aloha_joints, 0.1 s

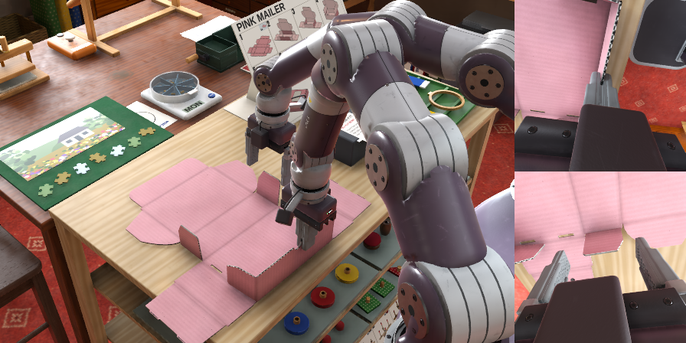R joints -6 60 14 56 3 49 -84, 589 -123 894, 1 4 -100, 100 -3 1, 89. L joints -31 51 9 98 0 22 -61, 414 -27 865, 0 0 -100, -100 5 0, 2. Torso joints 755. Base. Camera -49 641 1689, 51 -58 -63, -75 -66 0
[-0.548, 0.890, 0.165, 1.702, 0.003, 0.379, -1.073, 0.03, -0.109, 1.049, 0.245, 0.982, 0.049, 0.851, -1.462, 0.95, 0.755, 0.000, 0.000, 0.000]

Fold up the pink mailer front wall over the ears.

[-0.548, 0.903, 0.164, 1.692, -0.003, 0.386, -1.059, 0.00, -0.117, 1.107, 0.237, 0.942, 0.027, 0.850, -1.431, 0.95, 0.755, 0.000, 0.000, 0.000]
